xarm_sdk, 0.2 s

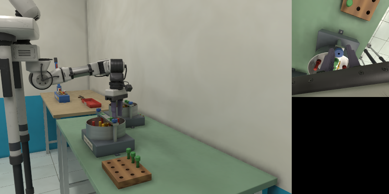R 575 -322 1021, 0 0 -100, -79 -62 1, 31. Base. Camera 323 -1365 1290, 35 92 -17, 94 -35 1
arm.set_servo_cartesian([574.8, -322.1, 1021.5, 179.6, -0.1, -51.9])
arm.set_gripper_position(236)
base.move(0.0, 0.0, 0.0)

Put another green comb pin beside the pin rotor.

arm.set_servo_cartesian([582.4, -376.1, 1004.5, 180.0, -0.4, -51.4])
base.move(-0.1, 0.0, 0.0)
